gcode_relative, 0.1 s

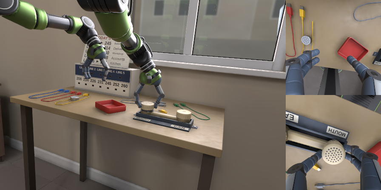R 500 -164 857, -1 1 -100, -48 88 1, 49, tips 0 -34 145, 12 32 147, -12 32 146. L 487 118 939, 0 0 -100, 18 -98 0, 70, tips 0 44 145, 12 -43 146, -12 -43 146. Base. Camera -194 -509 1066, 86 46 -21, 49 -87 8

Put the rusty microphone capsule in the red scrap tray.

T1 G91 G1 X0.3 Y0.0 Z0.0 A0.0 B0.0 C10.6 S33.7
T2 G91 G1 X0.0 Y0.0 Z0.0 A0.0 B0.0 C0.0 S69.7
